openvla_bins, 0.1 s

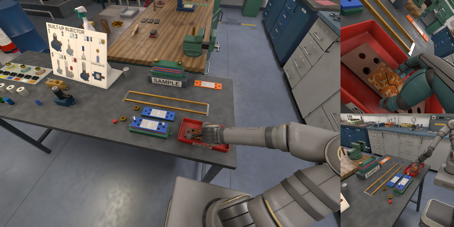R 162 105 715, 0 61 79, 26 -76 59, 51, tips 13 7 105, 18 71 106, 4 72 105. Base. Head 13 52. Camera 647, 0 -61 -79

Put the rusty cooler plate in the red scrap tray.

128 128 128 128 128 128 116 127 112 132 129 139 130 128 135 130 128 128 128 128 128
